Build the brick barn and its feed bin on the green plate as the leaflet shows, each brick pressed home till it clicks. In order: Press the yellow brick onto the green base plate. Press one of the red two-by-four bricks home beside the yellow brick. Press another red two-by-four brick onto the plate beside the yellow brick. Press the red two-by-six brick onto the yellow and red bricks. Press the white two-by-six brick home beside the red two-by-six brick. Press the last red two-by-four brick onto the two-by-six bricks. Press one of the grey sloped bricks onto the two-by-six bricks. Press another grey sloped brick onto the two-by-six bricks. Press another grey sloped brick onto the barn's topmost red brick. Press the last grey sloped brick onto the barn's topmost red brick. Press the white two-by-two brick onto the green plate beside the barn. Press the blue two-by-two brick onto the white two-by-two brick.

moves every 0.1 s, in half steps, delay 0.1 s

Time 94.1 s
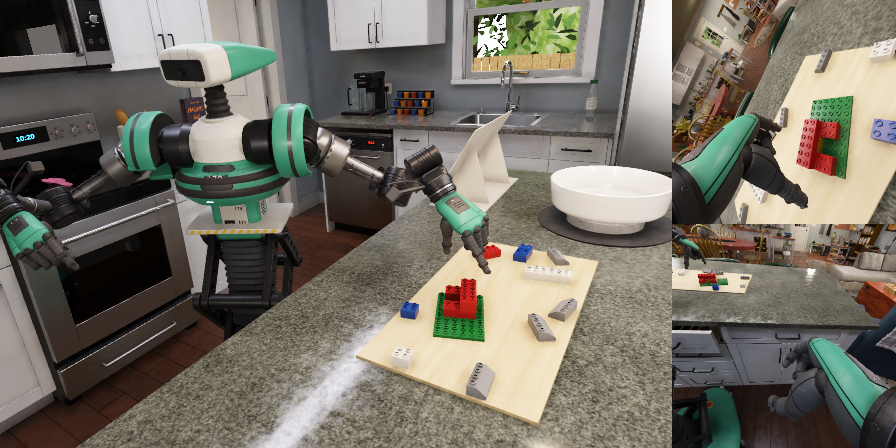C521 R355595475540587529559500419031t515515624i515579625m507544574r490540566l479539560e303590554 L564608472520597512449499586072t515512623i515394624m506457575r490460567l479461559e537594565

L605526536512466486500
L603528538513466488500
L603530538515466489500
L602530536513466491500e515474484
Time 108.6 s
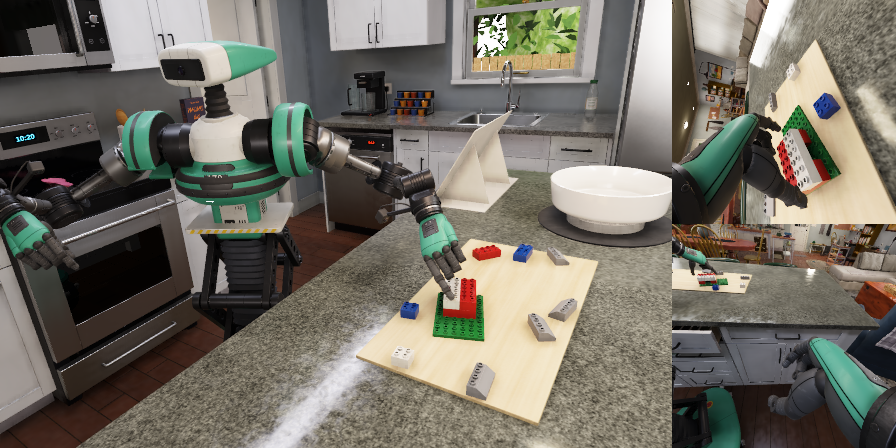C521 R355595475540587529559500419031t515515624i515579625m507544574r490540566l479539560e303589554 L553617466545588488525500597072t515512623i515394623m506456574r490460566l479461560e536593576

L507470510501490504500
L513474517500480508500t500491501e503496503
L519486526500470511500t500496501i500505501
L523492533501466516500t500489501i500512501m500500498r500499498l500499498
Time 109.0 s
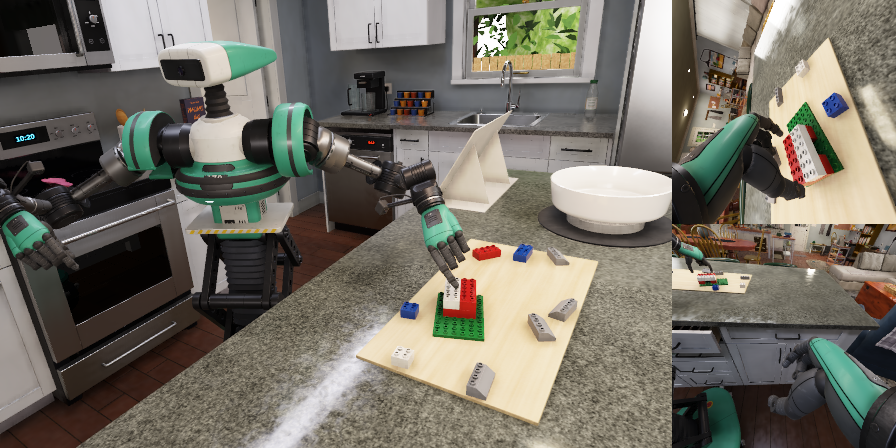C521 R355595475540587529559500419031t515515624i515579625m507544574r490540566l479539560e303589554 L554613468543590491518501598056t515502625i515405625m506456574r490460566l479461560e536592576

L526490534499466517500t500499500i499500500m500500501r499500500l500499500
L526494534499466514500i500497499m500500501l500500501
L524496532499464514500r500500501
L524494532498464515500
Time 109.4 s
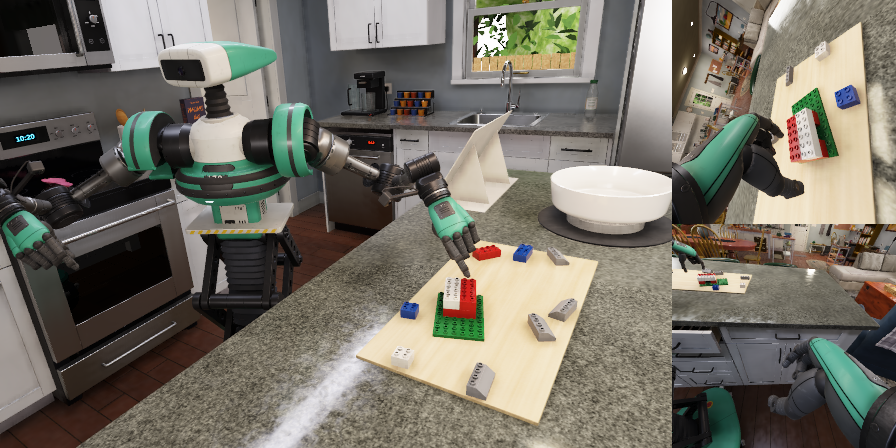C521 R355595475540587529559500419031t515515624i515579625m507544574r490540566l479539560e303589554 L559612476533595502489502599052t515499625i515408625m506456574r490460566l479461560e534595577

L526494534498464515500
L524496535497464514500
L526498536494464514500
L526498536494466514500
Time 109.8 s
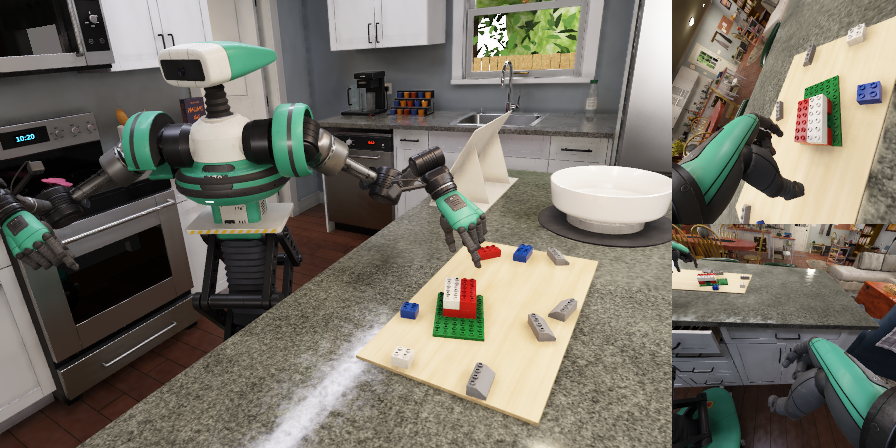C521 R355595475540587529559500419031t515515624i515579625m507544574r490540566l479539560e303589554 L564611483522597506466502594054t515500625i515407625m506456574r490460566l479461560e532597578

L524500535494466514500
L526500534492464512500
L524502535492464512500e487510512
L526500536491466511500
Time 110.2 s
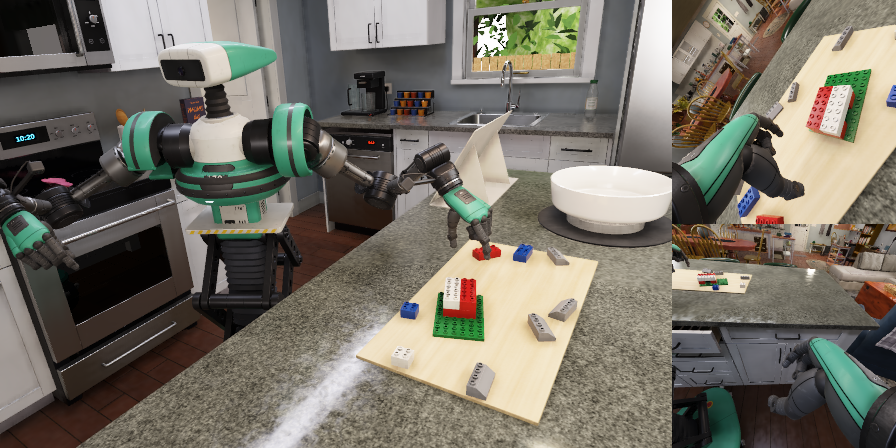C521 R355595475540587529559500419031t515515624i515579625m507544574r490540566l479539560e303589554 L569611491509599505439502579054t515500625i515407625m506456574r490460566l479461560e529601580

L524502538491466511500
L524504538490464510500
L524504538488464508500
L523504536487466509500
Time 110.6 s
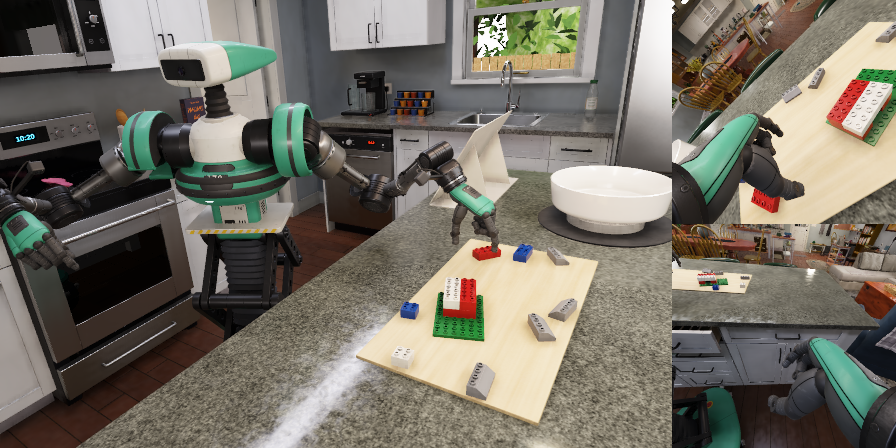C521 R355595475540587529559500419031t515515624i515579625m507544574r490540566l479539560e303589554 L574612499501600498421502561054t515500625i515407625m506456574r490460566l479461560e525604582

L523506536487466509500
L524508538487464507500
L524508538487464507500
L521508538487464504500
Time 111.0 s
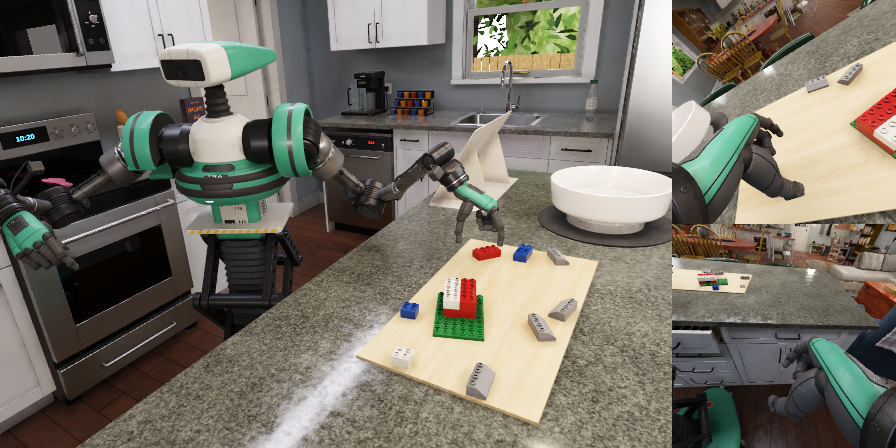C521 R355595475540587529559500419031t515515624i515579625m507544574r490540566l479539560e303589554 L579613507497599487407502538054t515500625i515407625m506456574r490460566l479461560e520608583

L521510538487466504500
L521510538486466502500e474516508
L521512538486464502500e474516508
L521514538484464501500
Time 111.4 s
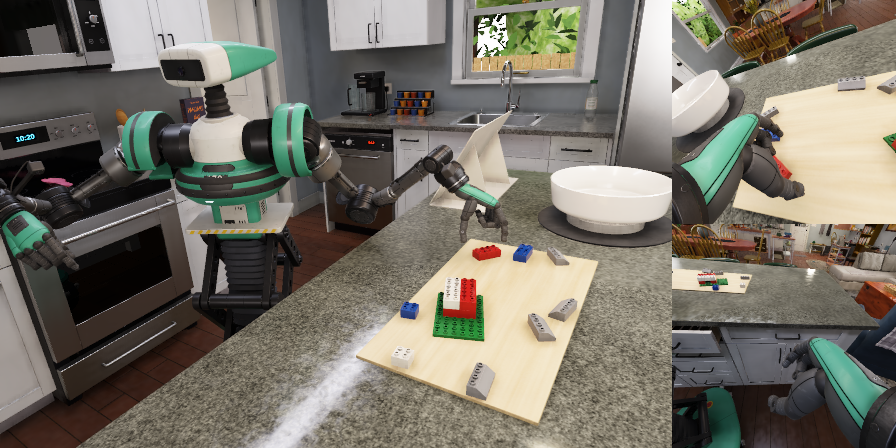C521 R355595475540587529559500419031t515515624i515579625m507544574r490540566l479539560e303589554 L584615514499597476401502512054t515500625i515407625m506456574r490460566l479461560e514612584

L521512538484466501500
L519512535486466499500
L519512532489468500500
L516510529489474500500
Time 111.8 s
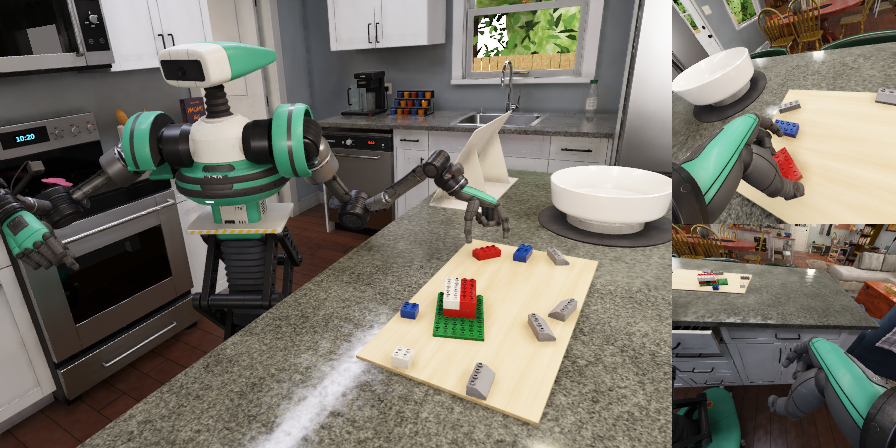C521 R355595475540587529559500419031t515515624i515579625m507544574r490540566l479539560e303589553 L588618521506594466401501487054t515500625i515407625m506456574r490460566l479461560e508616584

L513508523492478500500
L508506514494484500500
L505504509496490498500
hold
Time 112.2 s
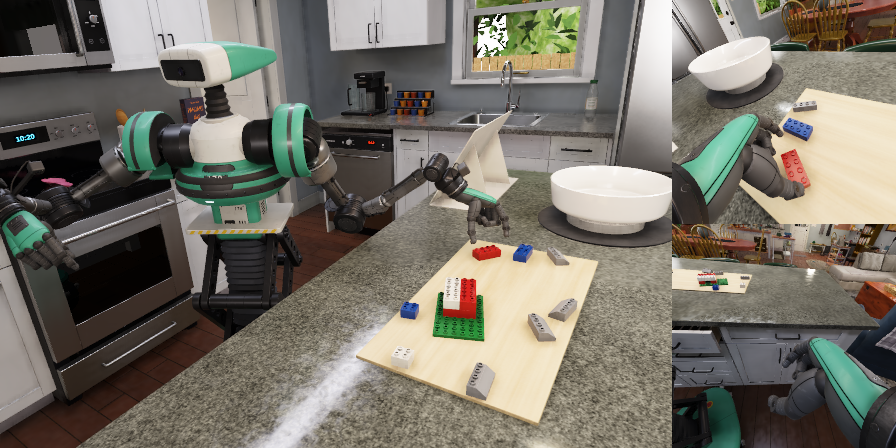C521 R355595475540587529559500419031t515515624i515579625m507544574r490540566l479539560e303589554 L591619525511592462404500472054t515500625i515407625m506456574r490460566l479461560e504619583

L501500501500498500500
L500500500
hold
hold
hold
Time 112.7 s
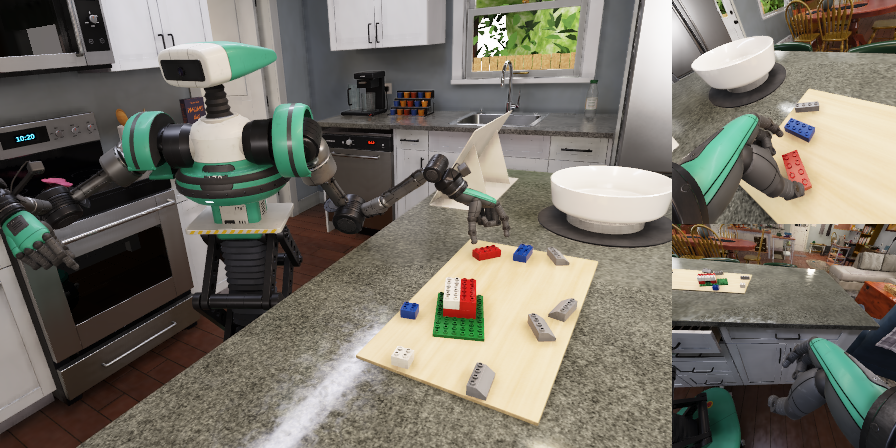C521 R355595475540587529559500419031t515515624i515579625m507544574r490540566l479539560e303589554 L591619526512592462404500471054t515500625i515407625m506456574r490460566l479461560e504619583

L490510495499502501500
L483522491
L486532491
L493534495e481504506
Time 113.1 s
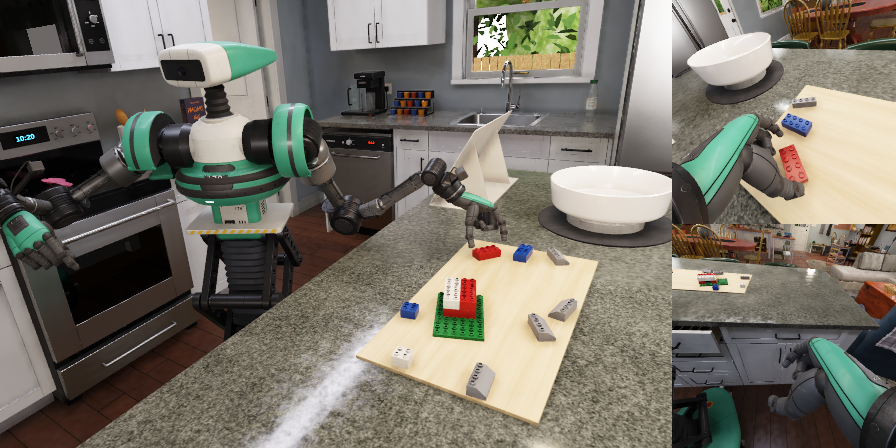C521 R355595475540587529559500419031t515515624i515579625m507544574r490540566l479539560e303590554 L589622525511591461404500472054t515500625i515407625m506456574r490460566l479461560e502620583

L499530499
L500520500
L500510500
L500502500
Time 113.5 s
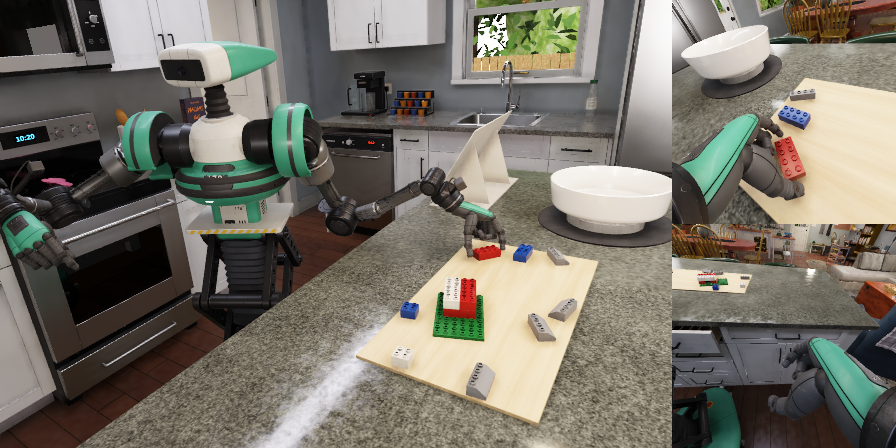C521 R355595475540587529559500419031t515515624i515579625m507544574r490540566l479539560e303589554 L589628524511591461404500472054t515500625i515407625m506456574r490460566l479461560e498621584

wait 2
Lt500496500i500507501
hold
Lt500496500i500507500
Lt500496500i500504500
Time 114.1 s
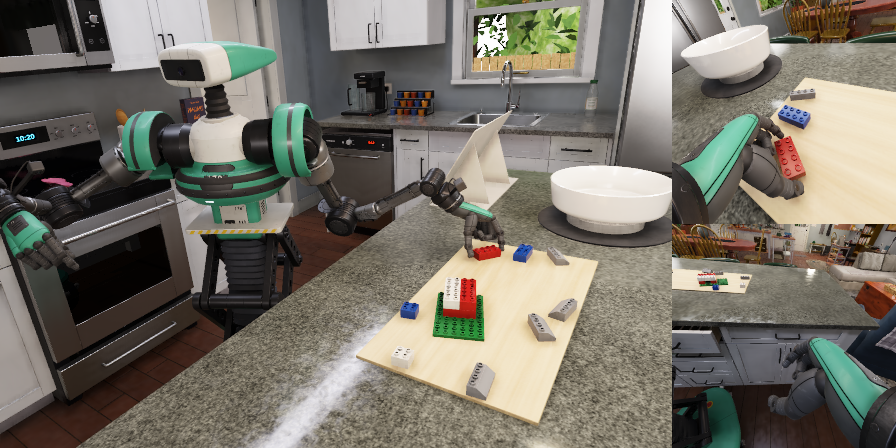C521 R355595475540587529559500419031t515515624i515579625m507544574r490540566l479539560e303589554 L589628524511591461404500472050t515498625i515410625m506456574r490460566l479461560e498621584

Lt500496500i500504500
Lt500496500i500505500
Lt500496500
Lt500499500i500501500
Lt501483499i501516498m500500498r500500498l500500498
Lt502466495i503533493m500500497r500500497l501500497
Lt503454488i505544486m500500497
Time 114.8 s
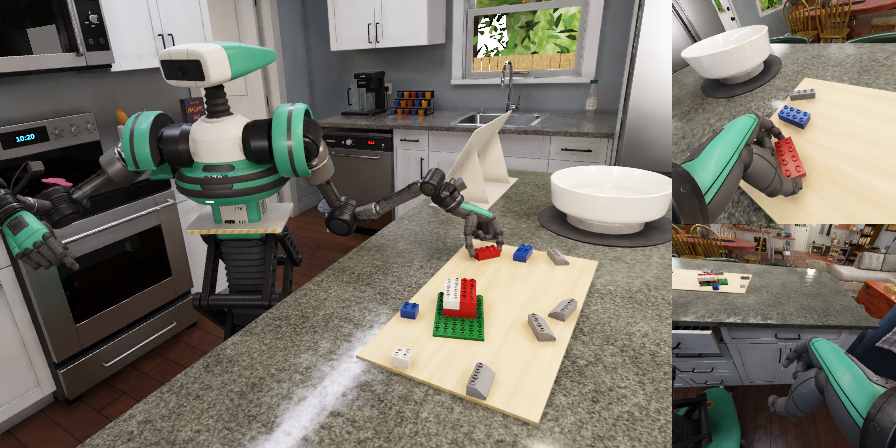C521 R355595475540587529559500419031t515515624i515579625m507544574r490540566l479539560e303589554 L589628524511591461404500472040t515493625i515418625m506456574r490460566l479461560e498621584

Lm500500497r500500497l501499497
Lt504453486i505545484m500500497r500500497
Lt505454487m500500497r500500497l500500498
L500490500m500500497r500500497l500500498
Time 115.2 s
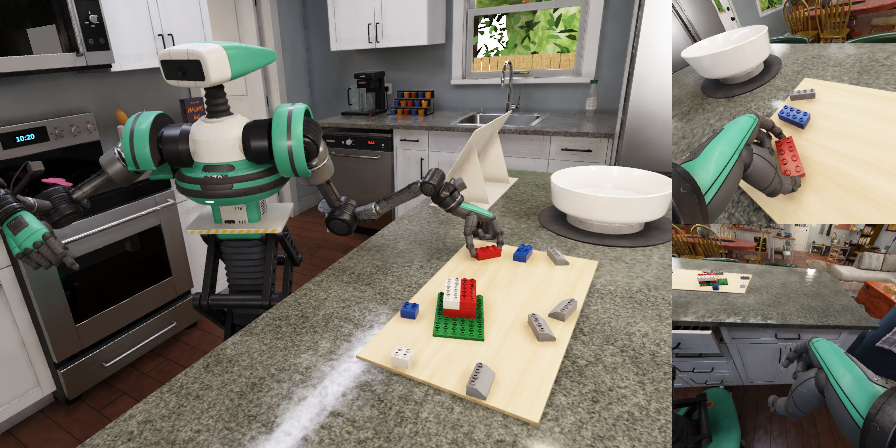C521 R355595475540587529559500419031t515515624i515579625m507544574r490540566l479539560e303589554 L589628524511591461404500472037t514490624i518419626m506456570r490460562l479460556e498621584

L500470500
L492454483500504500500t506456487i503547483m500500497r500499497l500499498
L479448460500512500500
L467450435500518500500m500500497r500499498l500499498
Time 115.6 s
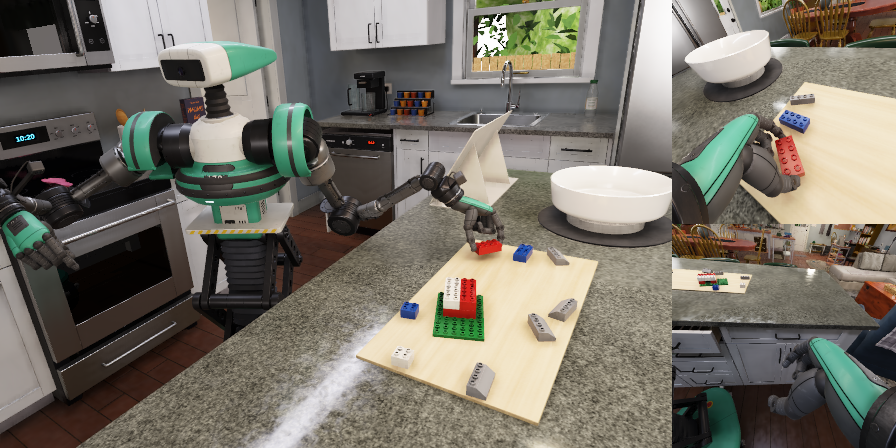C521 R355595475540587529559500419031t515515624i515579625m507544574r490540566l479539560e303589554 L588623523511591461404500473037t514489625i517418625m506456567r490460559l479460554e501620583

L459456421500522500500e536490477
L455464413500524500500i505547484m500499498r499499498e535490476
L455470413500524500500e535490470
L455474411499524501500e532492464
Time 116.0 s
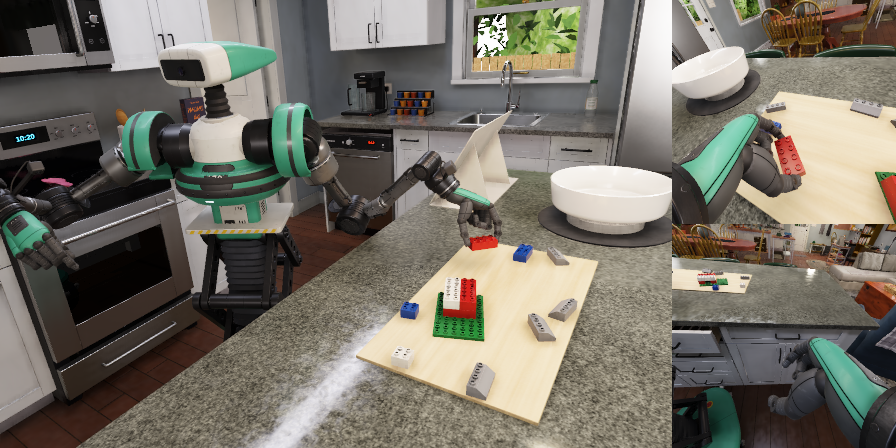C521 R355595475540587529559500419031t515515624i515579625m507544574r490540566l479539560e303589554 L580613507505591460401500487037t516489625i515418625m506456564r490459557l478459552e508618578

L454480409499526501500e530490461
L454486409500526500500e527490461
L454490409500526500500e527490461
L455496411500524500500e524490461
